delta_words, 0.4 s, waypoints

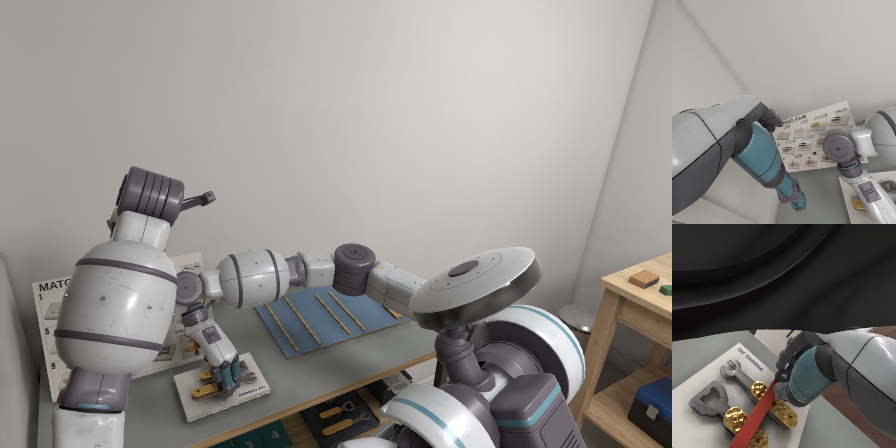R -250 811 859, 0 100 0, 68 0 -74, 23, tips 22 35 153, 34 78 154, 9 79 155. L -367 435 792, -11 97 23, 71 24 -67, 119, tips 22 14 152, 30 -130 154, 6 -130 154. Base. Camera 884, 1 40 92, 100 -3 0

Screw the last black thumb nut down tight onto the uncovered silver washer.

R right 1 away 1 cw 40 close 13t501512497i499495498m499493497 L away 1 tipaway 0 B499500500
